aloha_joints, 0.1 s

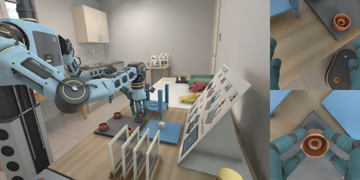R joints 45 7 -50 77 38 -102 119, 498 -40 51, 0 0 -100, 31 -95 0, 24, tips 19 -20 130, 19 20 130, -19 21 130, -19 -20 130. L joints -9 40 -8 123 -112 67 -127, 404 146 80, 28 -65 -71, -89 -46 7, 112, tips 19 66 131, 19 -66 131, -19 -66 131, -19 66 131. Torso joints 721. Base. Camera 459 -677 349, 4 96 -26, 100 -6 -6
[-0.159, 0.701, -0.142, 2.151, -1.958, 1.176, -2.217, 1.00, 0.019, 0.066, 0.131, 0.019, -0.066, 0.131, -0.019, -0.066, 0.131, -0.019, 0.066, 0.131, 0.786, 0.128, -0.876, 1.343, 0.663, -1.789, 2.070, 0.22, 0.019, -0.020, 0.130, 0.019, 0.020, 0.130, -0.019, 0.021, 0.130, -0.019, -0.020, 0.130, 0.721, 0.000, 0.000, 0.000]

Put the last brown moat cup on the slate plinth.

[-0.159, 0.701, -0.142, 2.151, -1.957, 1.176, -2.218, 1.00, 0.019, 0.066, 0.131, 0.019, -0.066, 0.131, -0.019, -0.066, 0.131, -0.019, 0.066, 0.131, 0.774, 0.118, -0.877, 1.337, 0.653, -1.774, 2.091, 0.08, 0.019, -0.014, 0.129, 0.019, 0.010, 0.128, -0.019, 0.011, 0.127, -0.019, -0.010, 0.128, 0.721, 0.000, 0.000, 0.000]
